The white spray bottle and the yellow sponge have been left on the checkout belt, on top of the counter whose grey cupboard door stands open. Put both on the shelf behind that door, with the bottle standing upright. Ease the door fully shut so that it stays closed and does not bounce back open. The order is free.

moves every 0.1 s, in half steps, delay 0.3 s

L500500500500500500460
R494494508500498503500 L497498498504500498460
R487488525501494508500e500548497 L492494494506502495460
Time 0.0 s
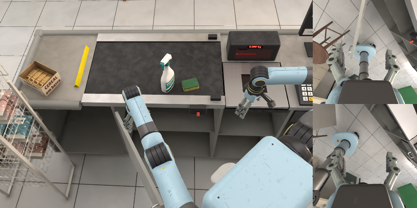C557 R584796434501600500576499565104e661730416 L454811431500600501576500564104e481751356

R472480546502488514500 L489494492510502492460
R461472566505482521500 L487494491514502490460
R454466580507478525500 L484494488515504489460
R452462586506478526500 L480492486518504488460
R448460588508478527500 L479490485520504485460
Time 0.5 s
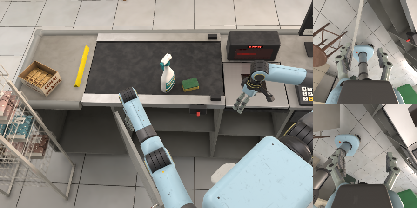C557 R579792443490599501571506571104e658748415 L452810430505600508577491563054e481760353

R446460587509478526500 L479490485520504482500
R447458585510478524500 L476488486521504481500
R447456585510478524500 L474488484521504481500
R447456585510480524500 L475488483521504478500
R446454584510480524500 L477486481521506478500
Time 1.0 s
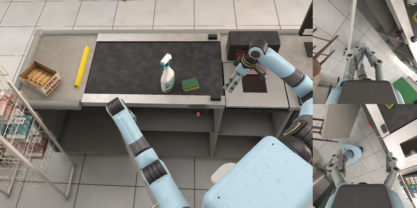C557 R566781467466594501551517584104e638766421 L446807427519595526577469556000e475770345

R446452584513482524500 L475486483521506478500
R446450584514482522500 L475486483519506477500
R445448581513484519500 L475486483519504477500
R445446579515486518500 L475484483518504478500
R447446575517486517500 L478486482516506477500
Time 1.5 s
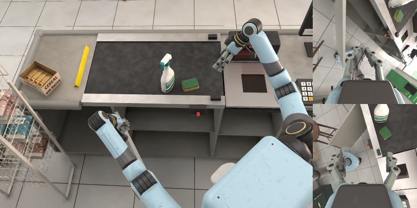C557 R550767492444583499528519594104e613765431 L439803422541581542570443543000e465773337

R449444572520488514500 L480486483515506479500
R450444568520492509500 L482488485512504479500
R451442559518494505500 L485488487511504481500
R461448546518496503500 L486488488509504484500
R471460531516500499500 L488492489506504487500
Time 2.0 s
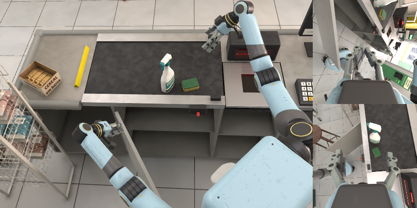C557 R538755509435576502515510598104e592747439 L434800418556567549559426532000e455770331

R485476518511502498500 L493494493506502492500
R494488508
L501498498500500500500
hold
hold
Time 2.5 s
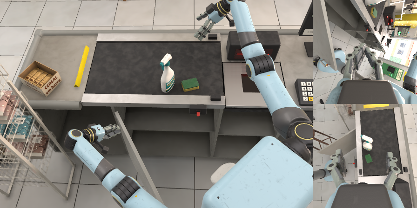C557 R531746517434575508513500599104e584733440 L431798416564557552552419526000e451765330

L500500500
hold
R500504500 L501502498
R500510500e498508499 L501508498e500510500
R501516498e497516500 L500516500e499518502
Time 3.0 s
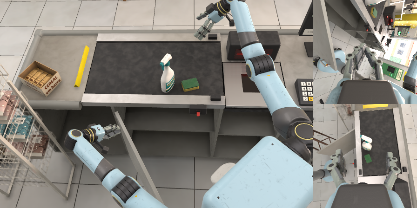C557 R531746517434575509513500599104e584733440 L431798416563558551552419527000e451765330

R501522498e499524502 L500524500e499526502
R500528500e499530502 L500528500e500532500
R501534498e499536502 L501534498e500538500
R501540498e500542500 L501540498e500540500
R501546498e500548500 L501546498e500540500
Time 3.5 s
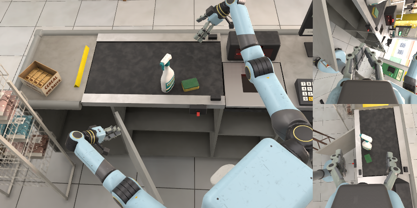C557 R531752517434575508513500599104e584738440 L431804416563558551552419527000e451770330

R501544498e500546500 L500544500e499540502
R500540500e499544502 L500542500e499542502
R500540500e499542502 L501540498e500544500
R501536498e499540502 L501538498e500542500
R501536498e499540502 L500536500e499540502
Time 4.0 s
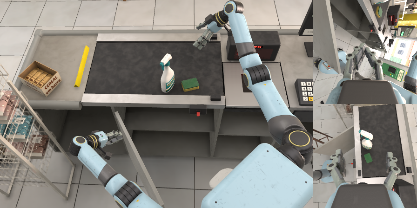C557 R531764517434575508513500599104e584751440 L431816416564558551552419527000e451781330

R501536498e499540502 L500534500e499542502
R501538498e499542502 L501538498e500544500
R501536498e499540502 L500538497e500542500
R501536498e499540502 L500538497e500542500
R500538500e499540502 L501536498e499542502
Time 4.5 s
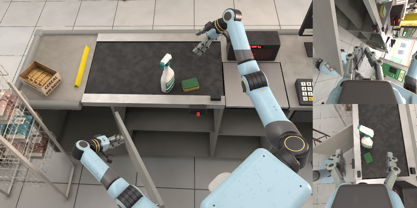C557 R531774517434575508513500599104e584762440 L431826416563558551552419527000e451793330

R500536500498500499500e498538503 L501534498e499542502
R500534497e498540503 L500534500e499542502
R500536497e499544502 L500538500e499544502
R500538500e500546503 L501538498e499546502
R500538500e500546503 L501538498e500546500
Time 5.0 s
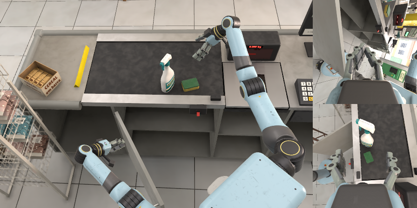C557 R531784517435575508513501599104e584773441 L431836416564558551552419527000e451804330

R501538498e500546503 L501538498e499544502
R501536498e500544503 L500536500e499542502
R500536500e500544503 L500536500e499544502
R500538500e499546504 L500538500e499546502
R500540500e500548503 L501540498e499548502
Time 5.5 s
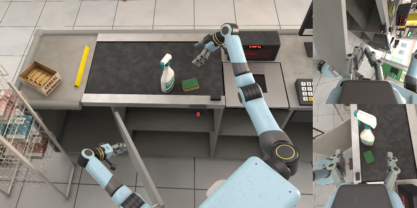C557 R531796517435575508513501599104e584785442 L431848416563558551552419527000e451816330

R501540498e500548503 L501538498e497546500
R501534498e500544503 L501534498e497544500
R501534498e499544504 L501536498e497544500
R500534500e499544504 L500534500e497544500
R500540500e501548506 L500540500498500499500e497546500
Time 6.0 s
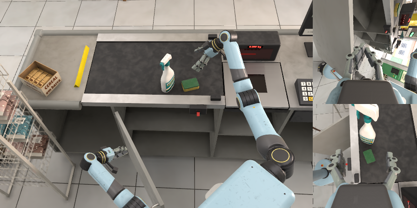C557 R531806517435575508513501599104e584797443 L431858416563558551552419527000e451829330

R500540500e501548506 L501540498e497550500
R501542498e501552506 L501542498e498552499
R501538498e501550506 L500538500e497552500
R501542498e501552506 L500542500e497554500
R500542500e501552506 L500542500e498554499
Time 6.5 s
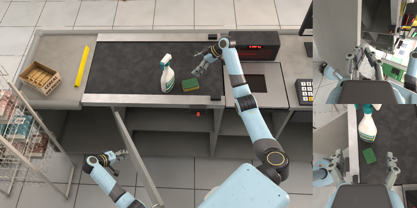C557 R531816517435575508513501599104e585810444 L431868416564558551552419527000e450842330

R500542500e501552506 L501542498e498554499
R500542500e501552506 L501542498e498552499
R501540498e501550506 L501540498e497552500
R501538498e503550507 L500538500e497552500
R501540498e503552507 L500540500e497554500
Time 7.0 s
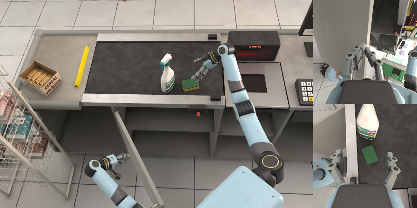C557 R531827517435575508513501599104e585824445 L431879416564558551552419527000e450857330

R501542498e503554507 L501542498e497554500
R500542500e503552507 L501542498e497554500
R500538500e503550507 L500540500e497552500
R501534498e501548508 L500536500e497552500
R501528498e501546508 L500528500e496552502
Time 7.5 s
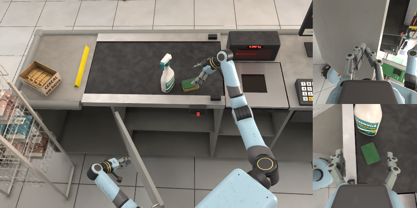C557 R531839517435575508513500599104e585838447 L431891416564558551552419527000e449871330

R501522498e500538507 L501520498e496544502
R501516498e501526506 L500514500e497528500
R501508498502500501500e502514501 L500508500502500501500e500514500
R501502498
hold
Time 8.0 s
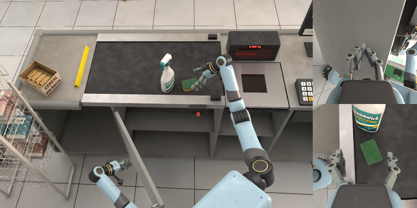C557 R531846517435575508513500599104e586848449 L431898416564558551552419527000e448883331

hold
hold
hold
R495512507500496500500
R491524516500492500500
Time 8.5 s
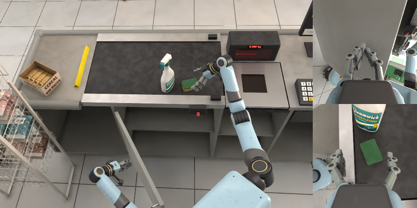C557 R531846517434575509513500599104e586849449 L431898416563558551552419527000e448884331

R486538524500488500500
R484546526500486500500
R485550521501488498500
R488546514501492498500
R493538507
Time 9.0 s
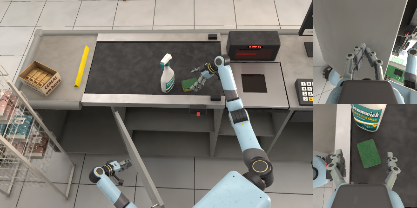C557 R528855522434575502503501600104e582845450 L431898416563558551552419527000e448884331

R496530502500500500460
R497520500500500500460
R500508500500500500460
R500502500501502498460
hold
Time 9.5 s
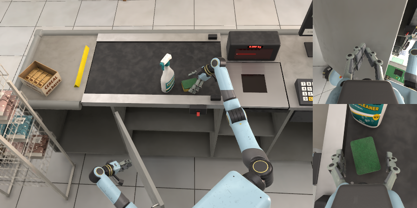C557 R526864524434575500500501600087e580845449 L431898416563558551552419527000e448884331

R501500498500500500500
hold
hold
R500500500
hold
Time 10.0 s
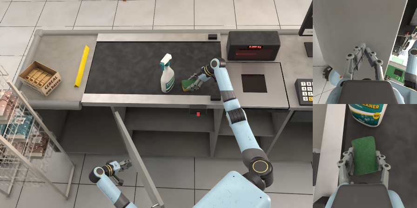C557 R526864524434575500501500600054e580845449 L431898416563558551552419527000e448884331

R500496500
R500478500
R500458500
R501448498
R501454498 L501498498
R501472498
hold
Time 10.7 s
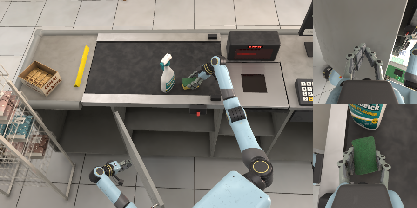C557 R526856524434575500501500600054e579841450 L431898416563558551552419527000e448884331

R500498500
hold
hold
R501498498
hold
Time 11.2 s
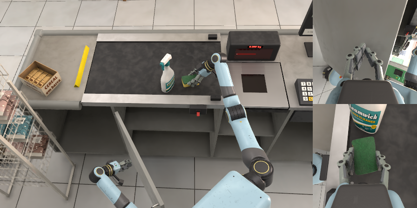C557 R526853524434575500501501600054e578838450 L431898416563558551552419527000e448884331

R497500490
R488500472500504500500
R477502449500508500500
R466504427500508500500
R458506410499510502500
R455506400499510502500
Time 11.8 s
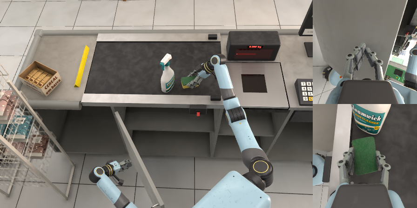C557 R523854516435576503505500600054e579848449 L431898416563558551552419527000e448884331

R455506397499510502500
R454506399499512502500
R457514401497514500500
R460528404497518500500
R469546412499524502500
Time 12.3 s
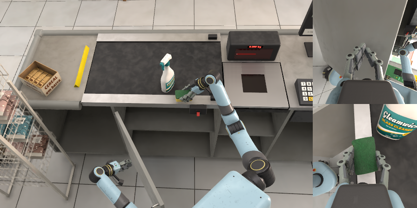C557 R510856490436576512517499599054e580869441 L431898416563558551552419527000e448884331

R480566425499530502500
R496584443497534500500
R510594465497536500500
R520600485497536500500
R527604500497536500500
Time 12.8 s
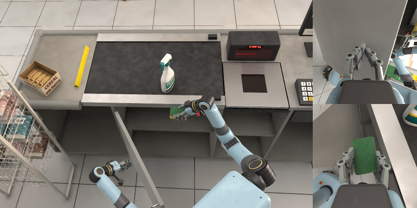C557 R505873471441575528542500591054e576890424 L431898416563558551552419527000e448884331

R531604507500536500500
R533604509500536500500
R535604510500536500500
R536604511500536500500
R536602515500536500500
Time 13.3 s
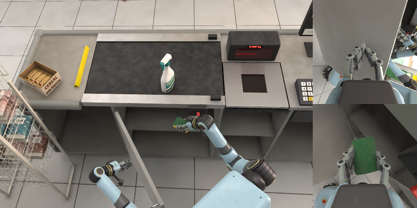C557 R513901471453575546570501571054e584905403 L431898416563558551552419527000e448884331

R537600521500534497500
R540596530500534497500
R542592542500534500500
R541582553502530501500
R540572565501526498500
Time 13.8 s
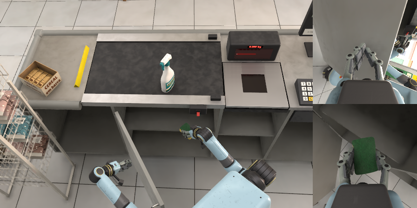C557 R523928478470576558589500545054e590911389 L431898416563558551552419527000e448884331

R539560576501524498500
R539548584500520500500
R539534591500516500500
R536524594500512500500
R532520593500510500500
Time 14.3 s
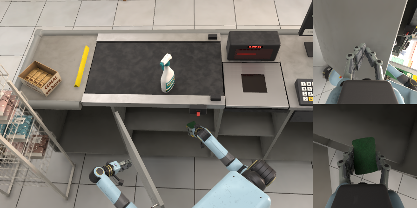C557 R533944494483576563597500526054e592909396 L431898416563558551552419527000e448884331

R528522586500508500500
R520524568502506501500
R512526542
R505518521
R501506508
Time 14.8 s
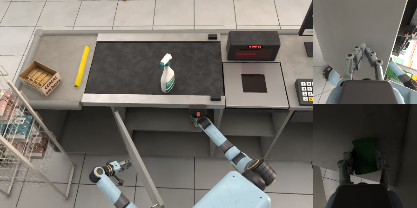C557 R541953518489575565599500517054e588901412 L431898416563558551552419527000e448884331

L500498500
hold
hold
R501500498500502500534
hold
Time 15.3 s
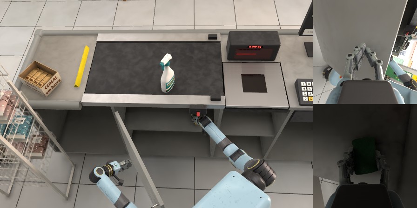C557 R542954520489575565599500517054e586899414 L431898416563558551552419527000e448884331

R500500497
R501496496
R504486483
R506474470
R506458453
R505448440502500501504
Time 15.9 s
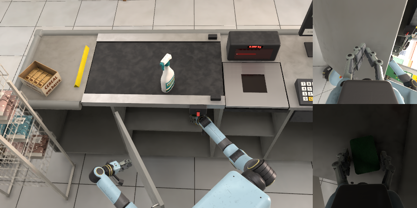C557 R542953518489575565599500516088e588901412 L431898416563558551552419527000e448884331

R494440432503502502500
R481434430507504505507
R471428430507504507500
R471426430507504507508
R471422433508504506500
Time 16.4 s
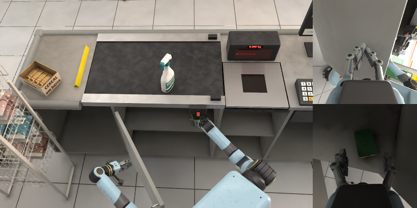C557 R541939502488573567599502515096e596906401 L431898416563558551552419527000e448884331

R474418436508504503500
R477414439509502501500
R481412443507502500500
R486408446506500499500
R490404451505500496500
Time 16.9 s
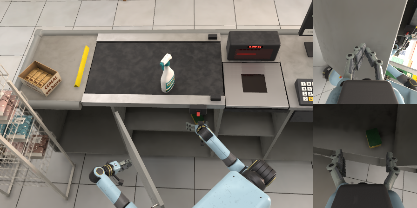C557 R534921486487568572599505513104e591911389 L431898416563558551552419527000e448884331

R497402459505500493500
R501398464504500491500
R501396471502500490500
R495394482502502490500
R485396497502504490500
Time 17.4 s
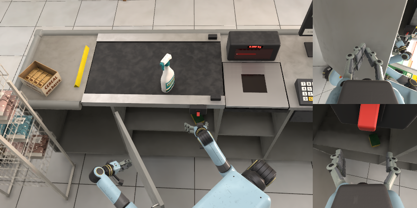C557 R531893471489564576599500514104e574911383 L431898416563558551552419527000e448884331

R470398511503508492500
R456408525503512495500
R445418540504516498500
R437432551506518499500
R431442557506518502500
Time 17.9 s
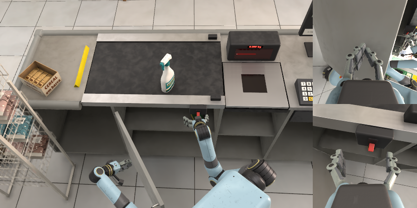C557 R527869471496563577599493510104e547898391 L431898416563558551552419527000e448884331

R427452561508518503500
R426458563507518505500
R422464562508520506500
R421466560511520505500
R419474553512518504500
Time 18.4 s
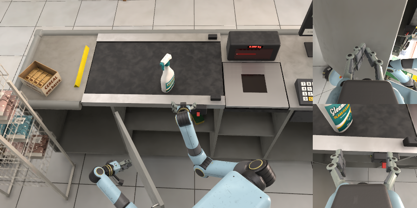C557 R508852488512560579599494490104e532879402 L431898416563558551552419527000e448884331

R422484545514516505500
R436496528514512505500
R456504513512506504500
R478506504
hold
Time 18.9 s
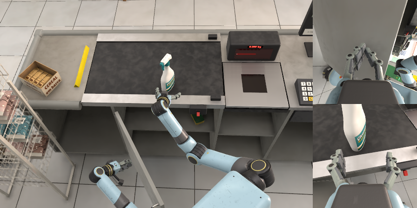C557 R488847501525552581596498472104e524860410 L431898416563558551552419527000e448884331

hold
R500500500500500500500
hold
hold
R507504517
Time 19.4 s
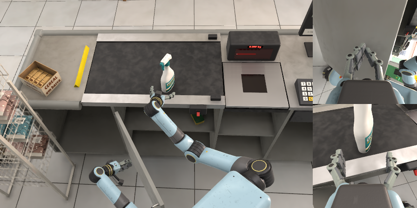C557 R485848502525550583596500471104e523859409 L431898416563558551552419527000e448884331

R513508541500498500500
R520514565500496500500
R522516577500494500500
R524514578
R523512572
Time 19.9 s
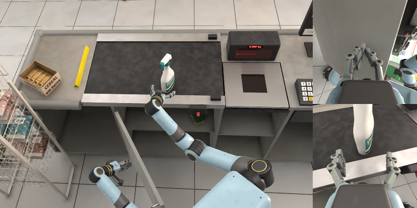C557 R487850508525550583596500471104e526857414 L431898416563558551552419527000e448884331

R517508559
R513504544502498501460
R507502525502498501460
R502500511500498503460
R500498503500498500460
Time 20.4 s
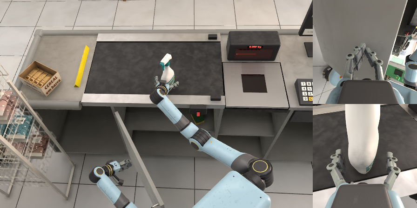C557 R493853527524550583596499473103e531849424 L431898416563558551552419527000e448884331

R502498501500498500463
hold
hold
hold
hold
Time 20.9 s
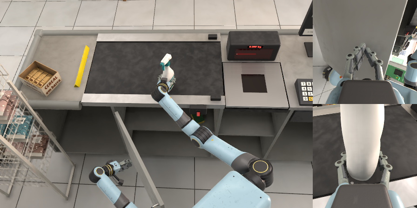C557 R494854529523550584597500474060e532849425 L431898416563558551552419527000e448884331

hold
R497496500
R497480500
R497462500
R500448497
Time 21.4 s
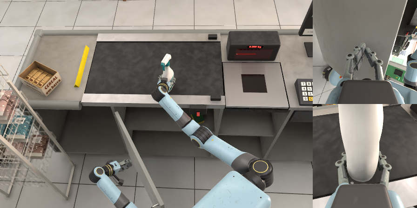C557 R494854529523550584597499474059e532849425 L431898416563558551552419527000e448884331

R502446494
R501466496
hold
hold
hold
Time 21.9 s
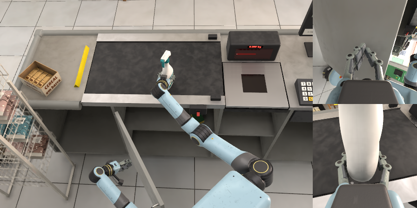C557 R493845529522550584597500474059e531844426 L431898416563558551552419527000e448884331

hold
hold
R501492496
R502490494
hold
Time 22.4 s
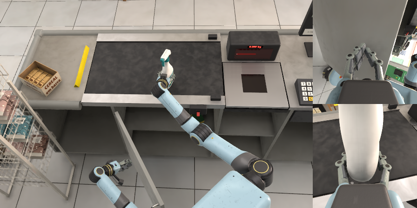C557 R493845529522550584597500474059e531844426 L431898416563558551552419527000e448884331

hold
hold
R501492481500494500500
R505492462500486500500
R509492435500476500500
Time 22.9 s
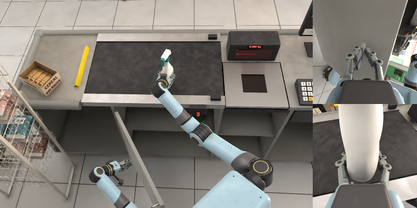C557 R493845529522550584597500474059e531844426 L431898416563558551552419527000e448884331

R512492420500470500500
R513492409500466500500
R512492406500464500500
R512492406500464500500
R511494405500464500500
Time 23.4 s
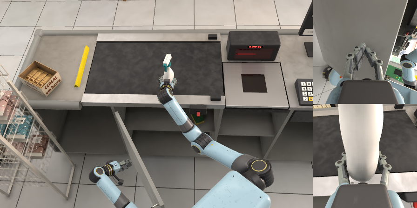C557 R494843514504550586600500495059e534867417 L431898416563558551552419527000e448884331

R511502408498464499500
R510512409497462500500
R508530415499462502500
R508548423500462500500
R506572436498466499500
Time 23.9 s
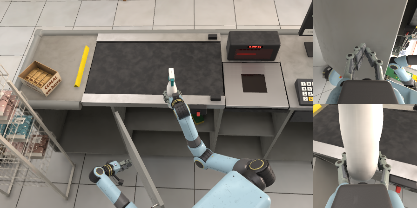C557 R497844487472550582595500533059e537883405 L431898416564558551552419527000e448884331

R505590452497470500500
R502604470497476500500
R502608484498480499500
R499608494500484500500
R500608500500488500500
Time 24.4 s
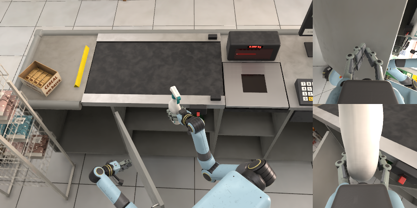C557 R498865472449550571581500558059e553901392 L431898416563558551552419527000e448884331

R500610500500488500500
R500608500498488499500
R502608501497488500500
R500608503499490502500
R503608510500492500500
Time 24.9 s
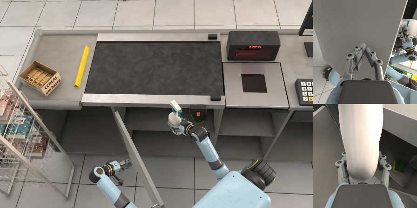C557 R498892472442550565574499567059e573910384 L431898416563558551552419527000e448884331

R503602520500494500500
R505596535
R509588550500504500500
R511570569500510500500
R513554582498516499500
